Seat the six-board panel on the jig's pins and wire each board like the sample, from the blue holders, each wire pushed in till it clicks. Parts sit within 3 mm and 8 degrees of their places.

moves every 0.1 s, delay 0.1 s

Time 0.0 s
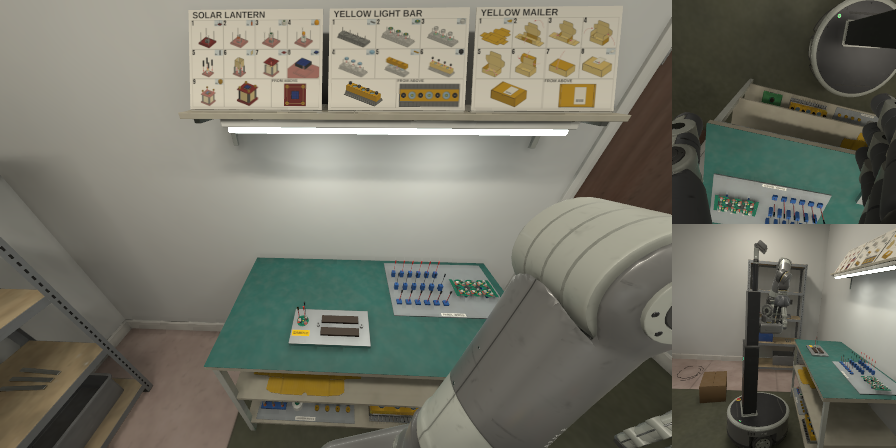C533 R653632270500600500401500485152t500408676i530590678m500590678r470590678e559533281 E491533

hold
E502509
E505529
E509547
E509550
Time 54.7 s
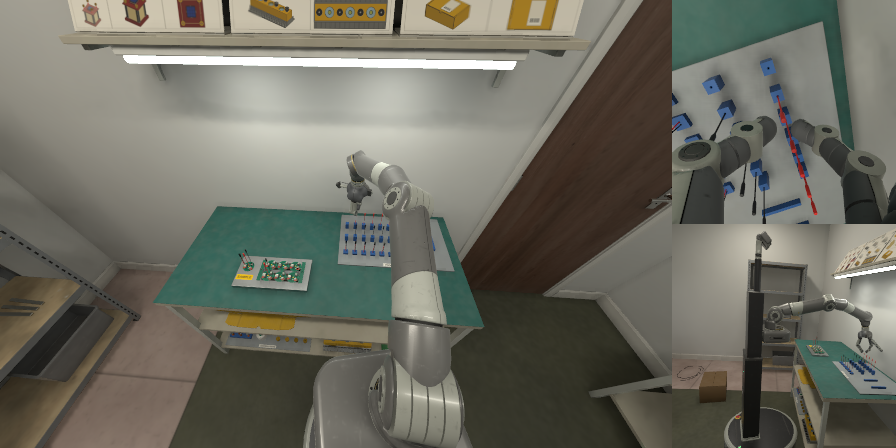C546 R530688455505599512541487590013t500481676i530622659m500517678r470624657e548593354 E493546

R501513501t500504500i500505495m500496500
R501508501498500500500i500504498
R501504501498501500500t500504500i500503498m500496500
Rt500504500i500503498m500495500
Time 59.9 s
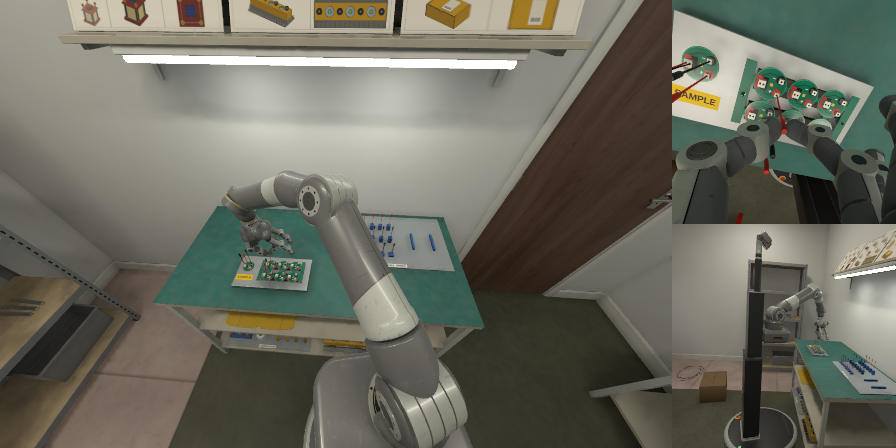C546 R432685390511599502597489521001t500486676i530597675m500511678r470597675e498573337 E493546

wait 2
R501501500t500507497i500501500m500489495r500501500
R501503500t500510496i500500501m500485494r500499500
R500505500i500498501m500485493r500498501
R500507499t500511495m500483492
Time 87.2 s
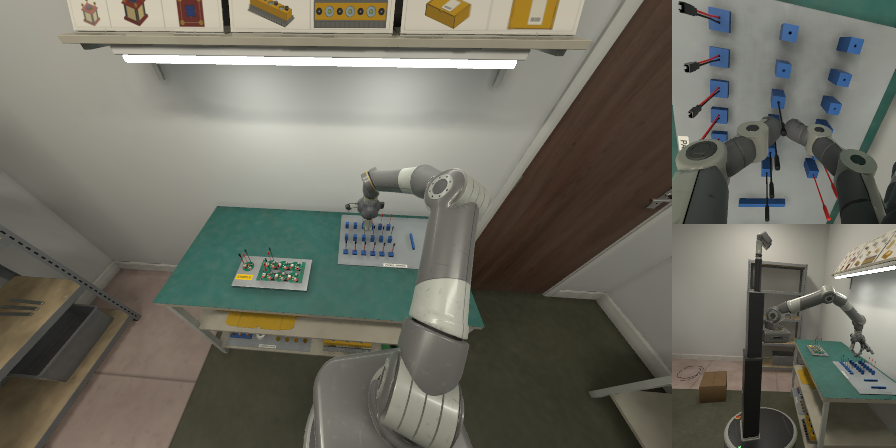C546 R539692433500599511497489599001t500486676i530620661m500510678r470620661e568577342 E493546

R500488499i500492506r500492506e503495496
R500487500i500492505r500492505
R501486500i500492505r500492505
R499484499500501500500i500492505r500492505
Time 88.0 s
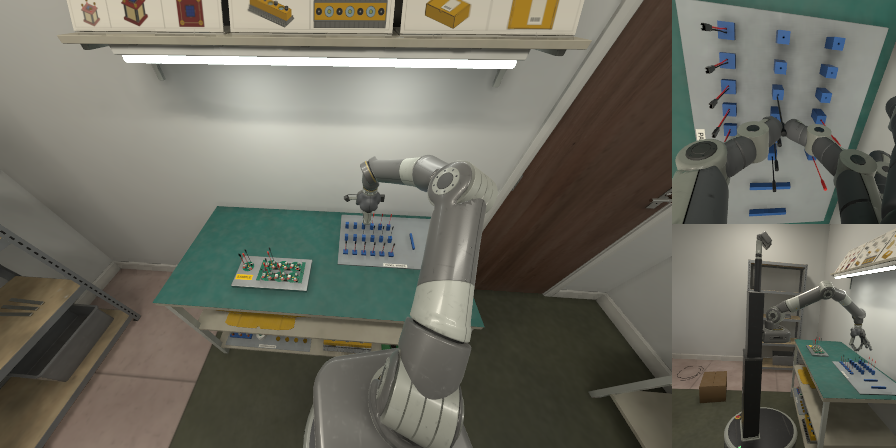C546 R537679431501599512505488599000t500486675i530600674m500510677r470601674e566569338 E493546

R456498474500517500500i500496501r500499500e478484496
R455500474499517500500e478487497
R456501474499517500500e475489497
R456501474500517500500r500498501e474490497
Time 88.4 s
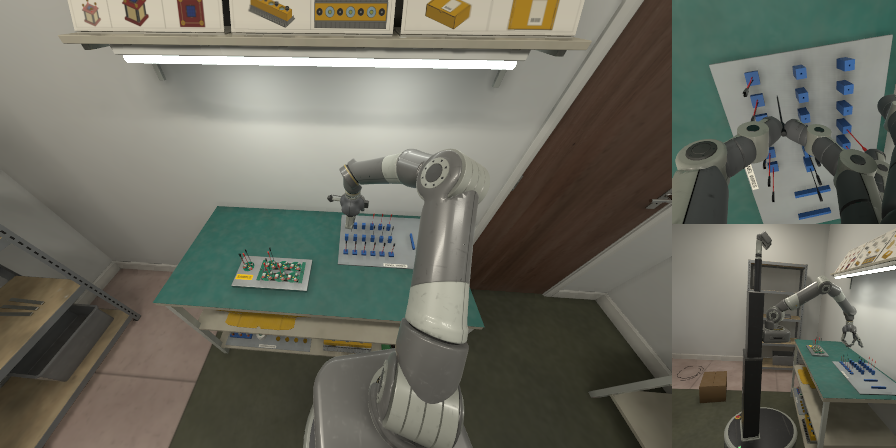C546 R519678421504599511531488594000t500486675i530595676m500510677r470598675e557562336 E493546

R455500474500517500500
R455500474500517500500
R455501474500517500500
R455500474499517501500
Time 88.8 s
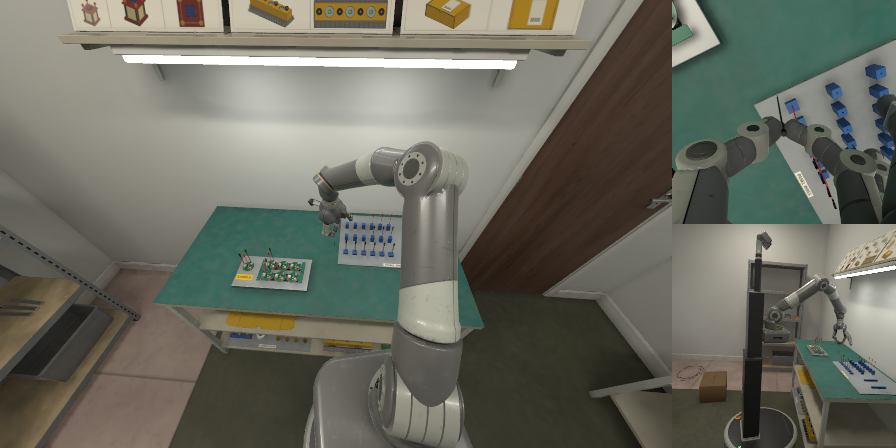C546 R496678408507599510558488581000t500486675i530594676m500510677r470596676e541557334 E493546

R455500473499517501500e474498499
R456501474500517500500e474500499
R456501475500517500500
R455501474500517500500
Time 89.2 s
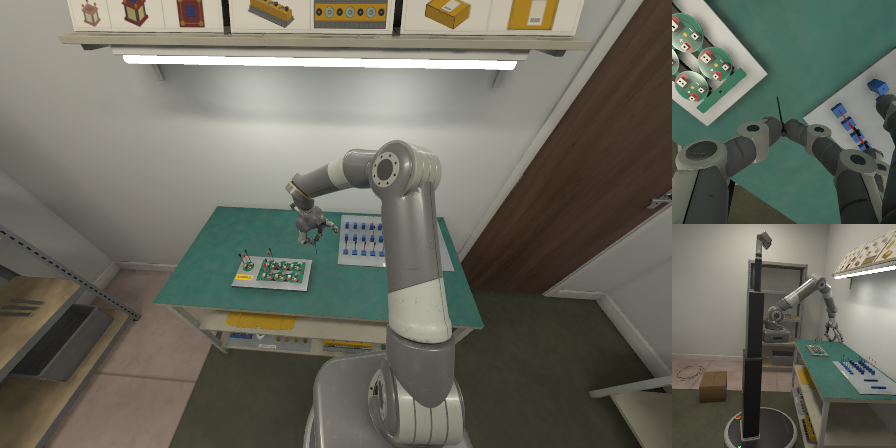C546 R476678397509599507577488563000t500486675i530594676m500510677r470596676e528556334 E493546

R455500474500517501500
R456500474500517501500
R458501475500517500500e473506498
R461503477500516500500
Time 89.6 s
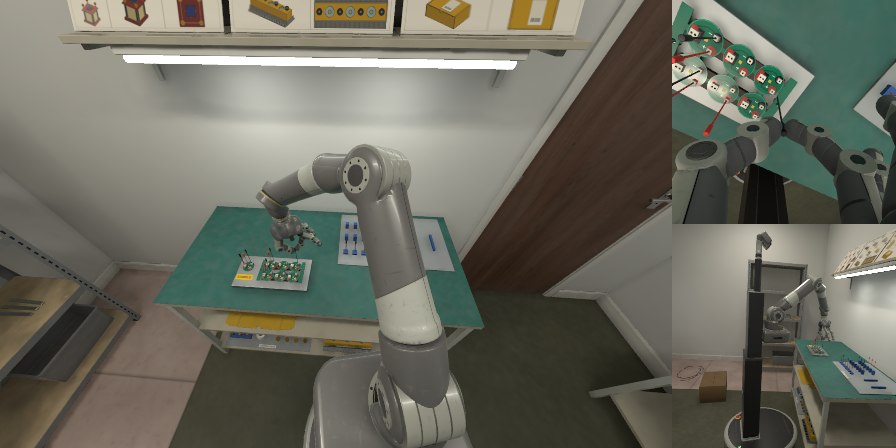C546 R456678386510599505591489540000t500486675i530594676m500510677r470596676e515558332 E493546

R472506484500514501500
R484507491500511501500
R494505496
hold
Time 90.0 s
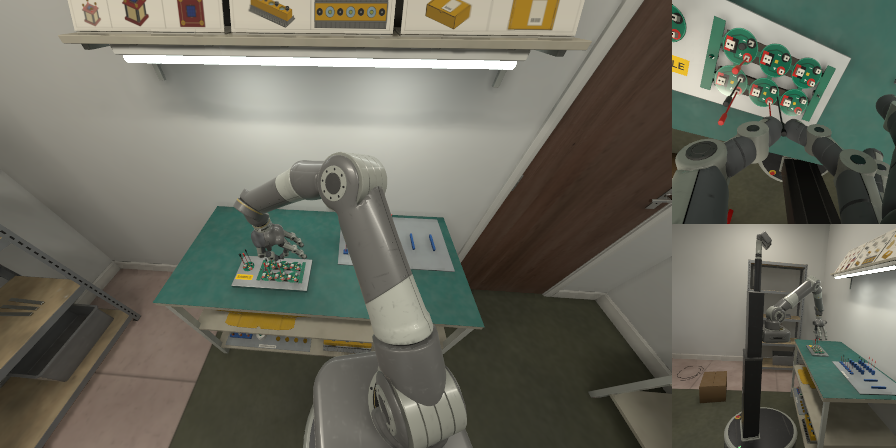C546 R446681379511599503597489521000t500486675i530594676m500510677r470596676e509560332 E493546

R500499500500500500500
hold
hold
R501503502
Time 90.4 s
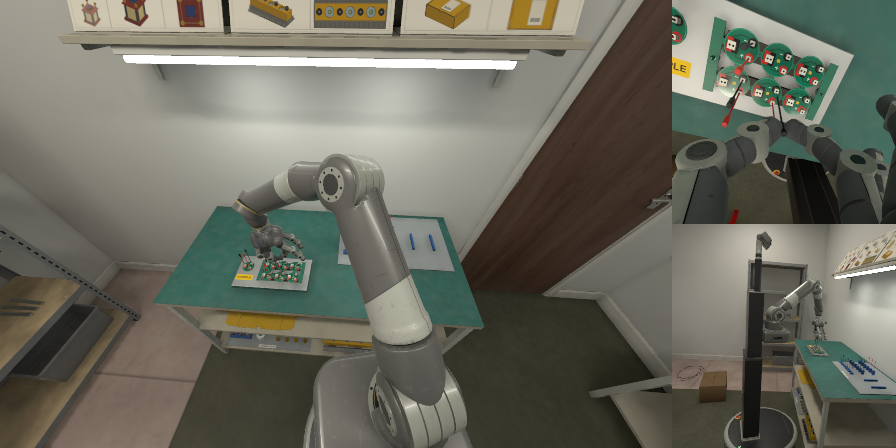C546 R445681379511599503597489521000t500486675i530594676m500510677r470596676e509560332 E493546

R501506502
R500507502
R499506501
R500506500
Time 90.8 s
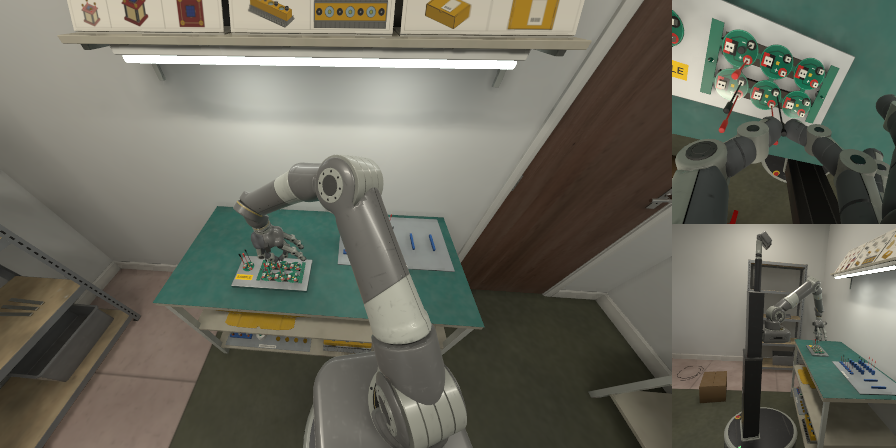C546 R446683380511599503597489521000t500486675i530594676m500510677r470596676e508562333 E493546

R500506499
R500503500500501500500
hold
R501500500
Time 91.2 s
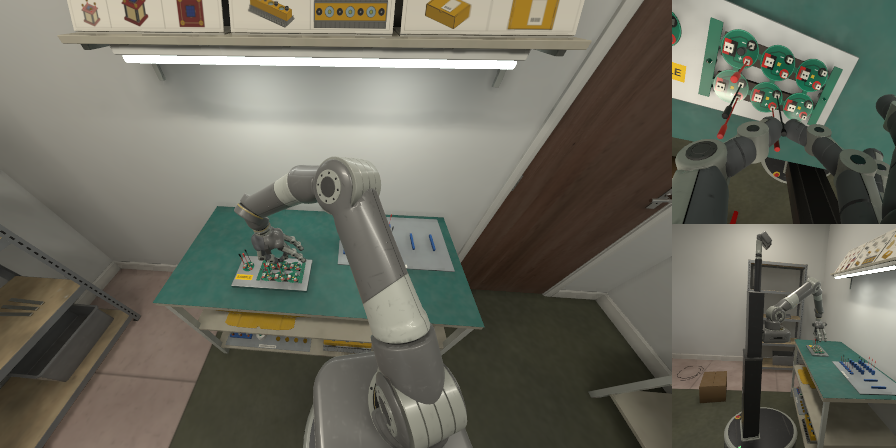C546 R445685380511599502597489520000t500486675i530594676m500510677r470596676e508562334 E493546

hold
hold
hold
R500501500t500517492i500503499m500475487r500501499
R500503500t500522489i500502500m500468482
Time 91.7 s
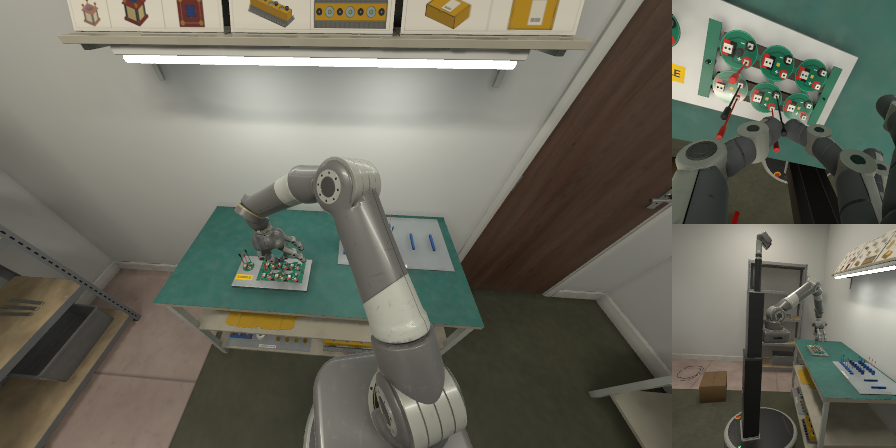C546 R446685380511599502597489520000t500487675i530595676m500510677r470596676e508563334 E493546

R500505500i500501500m500467482r500500499
R500506500m500467481r500499500
R501508499i500498501
R501509499
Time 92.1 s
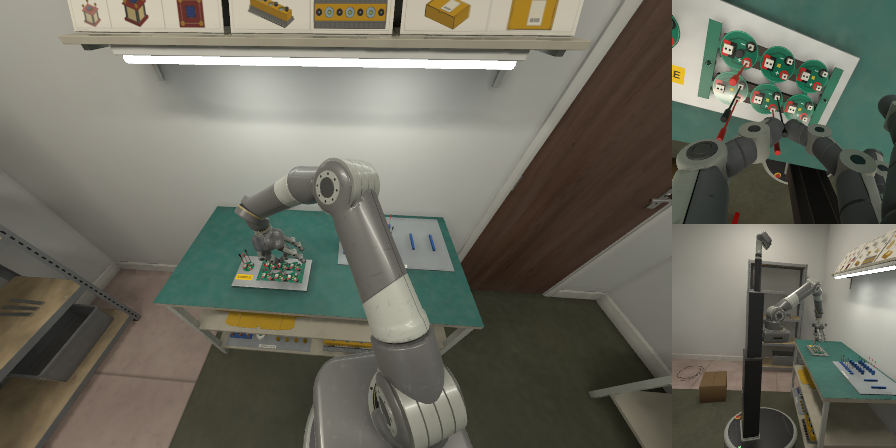C546 R445686380511599503597489520000t500488674i530596676m500510677r470595676e507563334 E493546

hold
hold
R501504500t500515493m500474487
R501501500t500505498m500491497
R500500500t500499500m500501500
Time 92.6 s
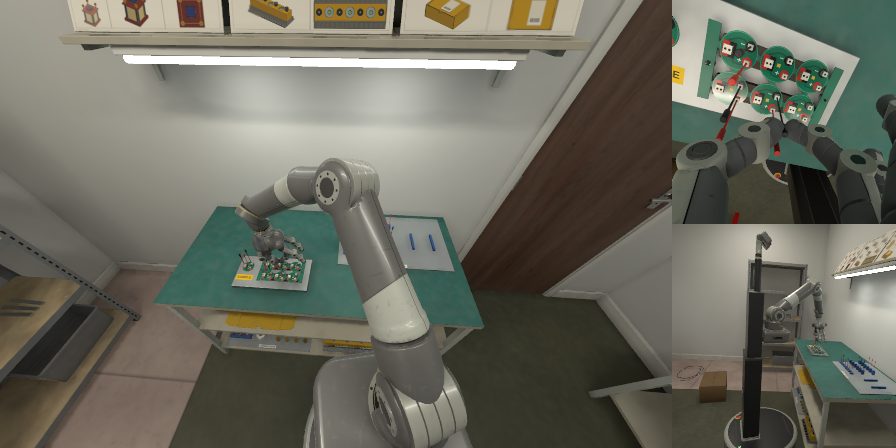C546 R445686380511599503597489520000t500487675i530594676m500510678r470595676e507563334 E493546

R500499499t500498500m500502500
R500497499t500497500m500503500
R501494500t500497500
R501488500m500502499
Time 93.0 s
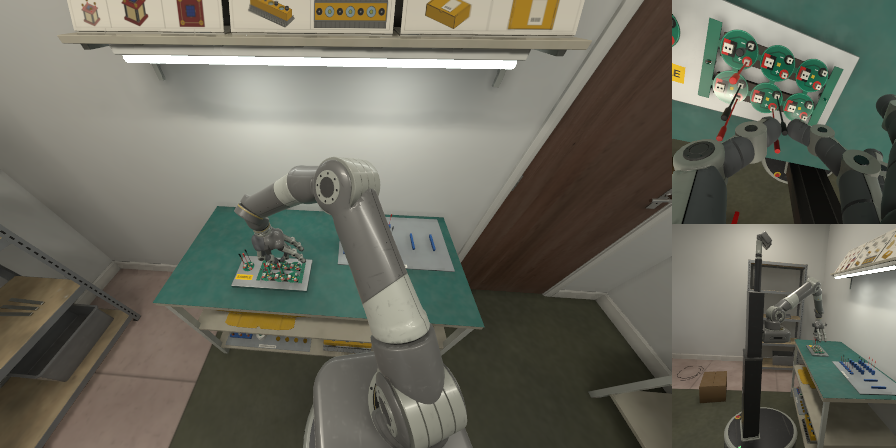C546 R445685380511599502597489520005t500485675i530594676m500513678r470595676e508563334 E493546

R501483500500499500500i500509496m500503500r500508496e506493497
R503476502500497500500t500498500i500517491r500519490
R508472506500494500500t500498501i500517490r500520488
R521478515500492500500t500498501i500516489r500518488
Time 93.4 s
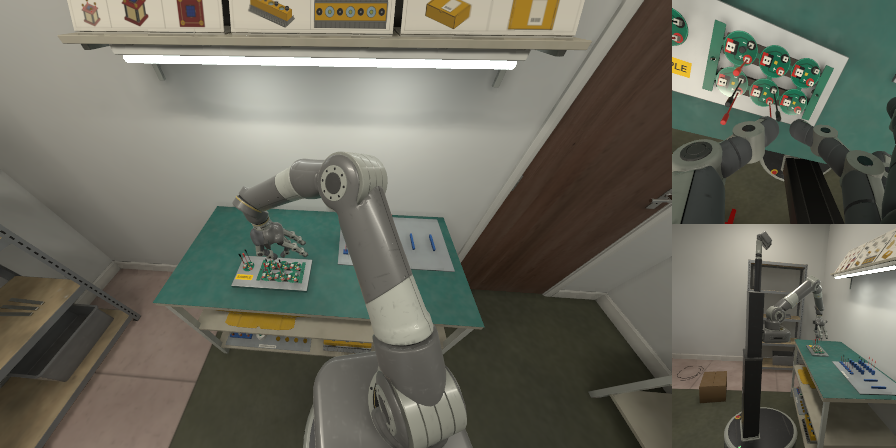C546 R447677381511599503597489524010t500482675i530606671m500516678r470608670e510559332 E493546

R534488524499491500500i500514489r500512491
R541498529499490500500i500511491m500501500r500508493
R542503530500490500500t500499500i500507494r500504496e526502508
R542505529500491500500i500504497r500502498e526504509
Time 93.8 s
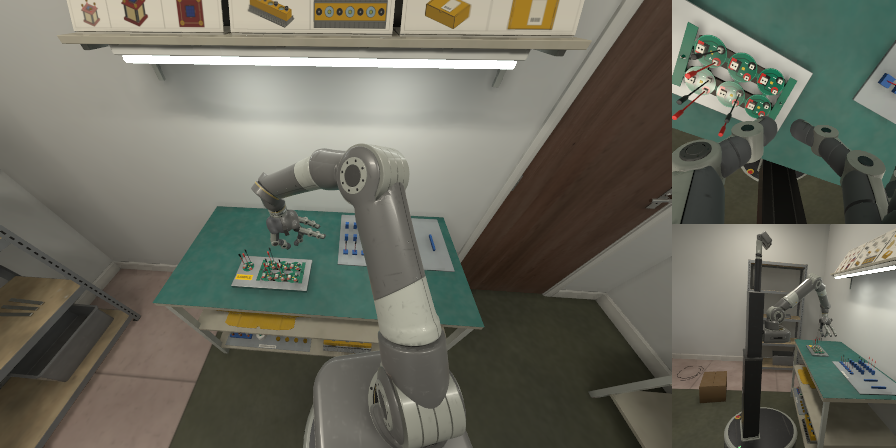C546 R464673393510599504591489539012t500481676i530622658m500517678r470621660e522556332 E493546

R542506529500491500500r500503497e524504508
R542506530500491500500r500503497e522505508
R542505529500491500500r500505496e522506508
R542505529501490499500r500503497e522507507
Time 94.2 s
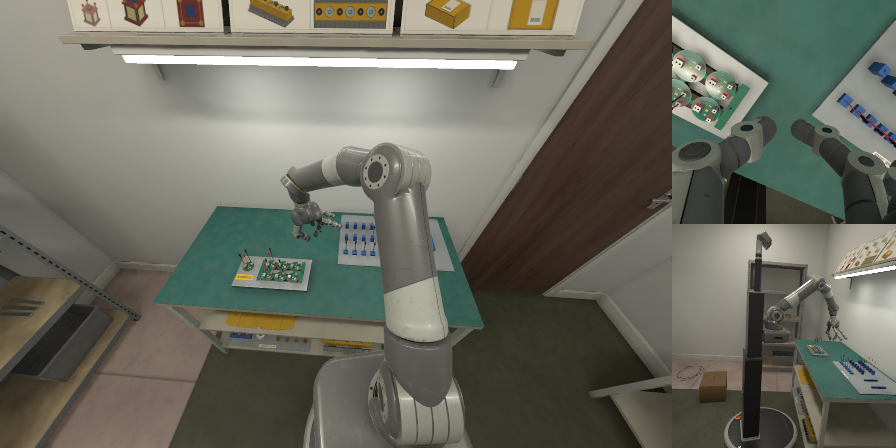C546 R483675406509599505585490552013t500480676i530625657m500517678r470620661e532558336 E493546

R542505529501490499500
R542505529500491500500r500505496
R542505530500491500500r500503497
R542505530501491500500
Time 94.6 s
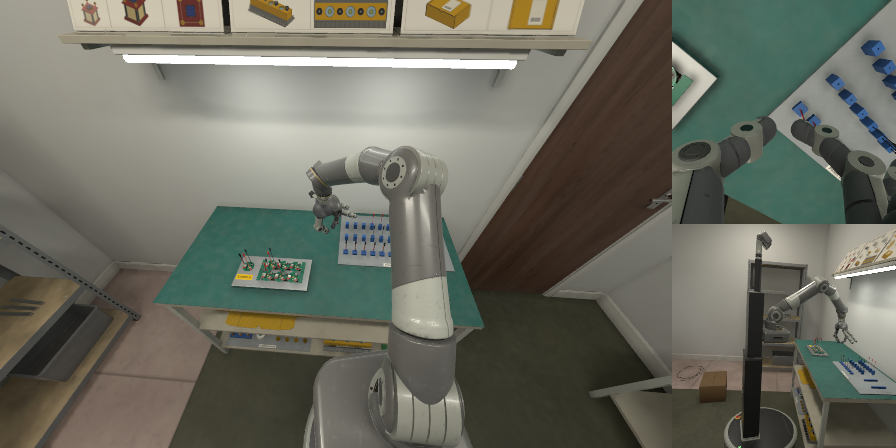C546 R502677418508599507576489564013t500480676i530625657m500517678r470621660e541562339 E493546

R542505529501490500500r500505496
R542505529500490500500r500503497e522516509
R542505529500491500500e521519510
R542506529501491500500r500505496e519519509
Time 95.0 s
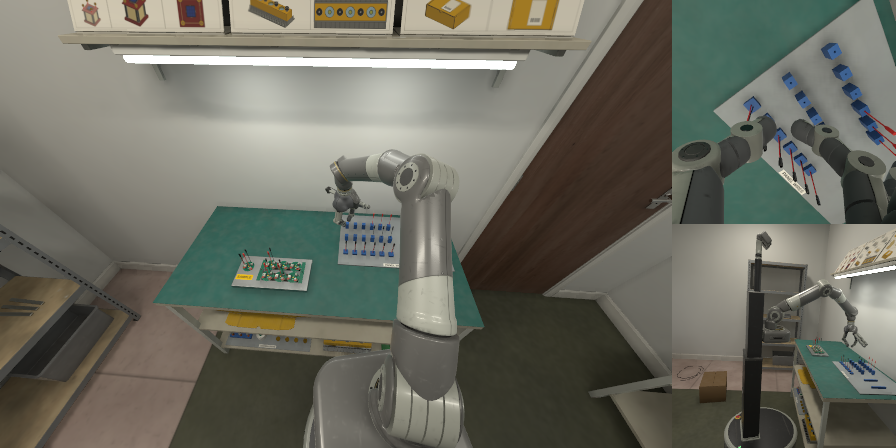C546 R520680431507599508565489575013t500480676i530625657m500517678r470619662e551570343 E493546

R541506529501491500500r500505496e517521509
R541505529501491500500
R542505529501490499500r500503497
R540505528501490499500
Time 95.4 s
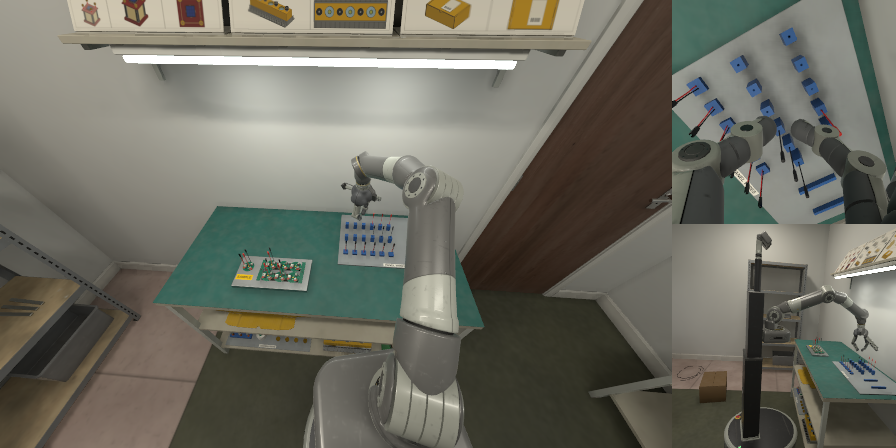C546 R539682444506599509553489584013t500480676i530625657m500517678r470623658e557580347 E493546

R536505526500491500500
R527506519500492500500r500501499
R517506512501494500500
R507503505
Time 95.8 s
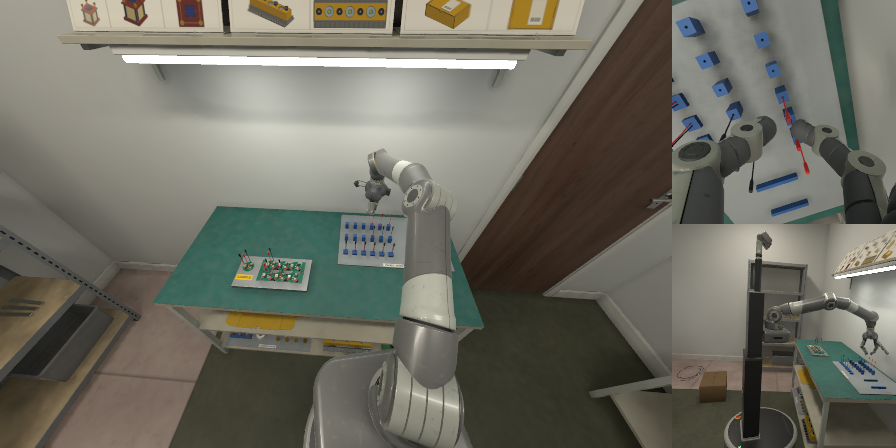C546 R551685452504599510543489590013t500480676i530622659m500517678r470624657e559590351 E493546

R502500502501499499500
R501500502i500504496
Ri500505495
R500501501i500506494
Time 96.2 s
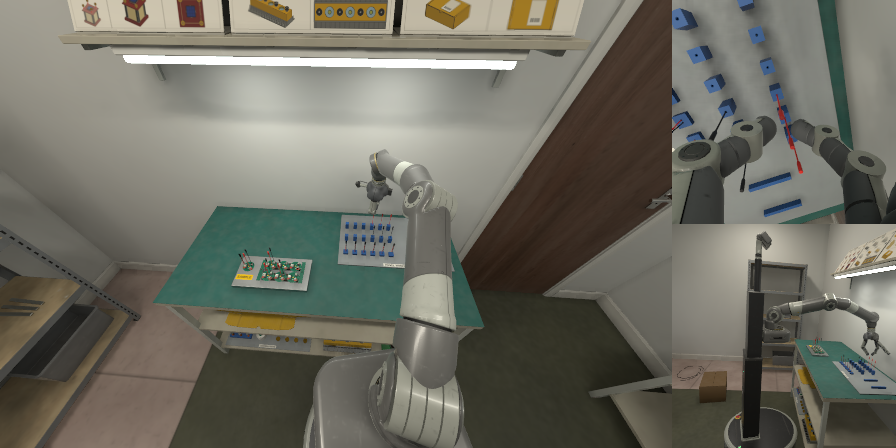C546 R552685453505599511542488590013t500480676i530620660m500517678r470624657e560590351 E493546

R500504501i500505495
R500507501i500504496
R500512501499499500500i500505497
R500516502
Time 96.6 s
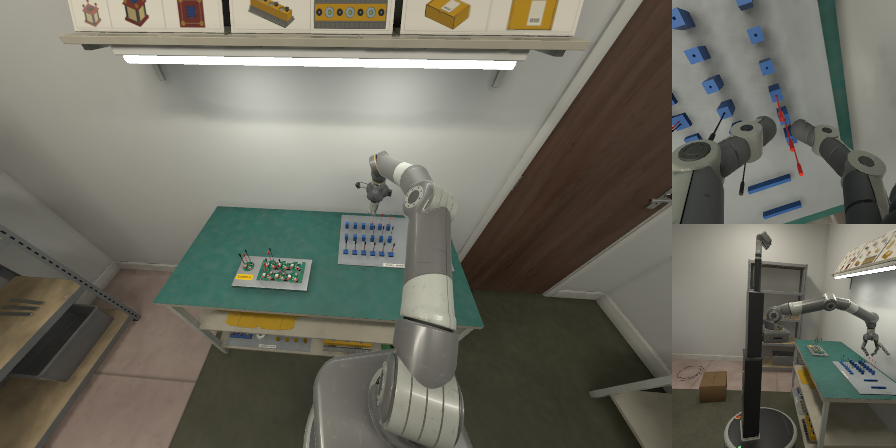C546 R552687453505599512541487590013t500480676i530621660m500517678r470624657e560591351 E493546

R500515501
R500512501t500504500i500507494m500497500
R500508502498501500500t500505500i500505496m500496500
R500504502498502500500i500504496m500496500
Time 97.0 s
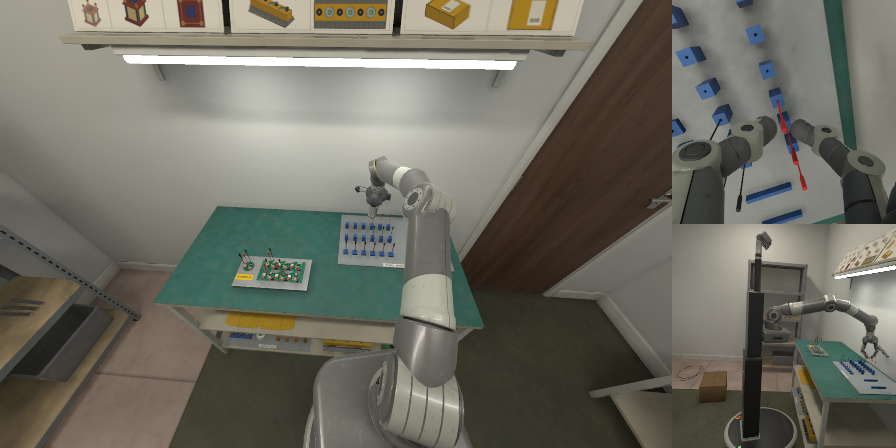C546 R552692453505599512541487590009t500483676i530621660m500515678r470624657e560593352 E493546

Rt500505500m500496500
Rt500505500m500496500
Rt500505500m500495500
Rt500503499i500506495m500494498r500499501
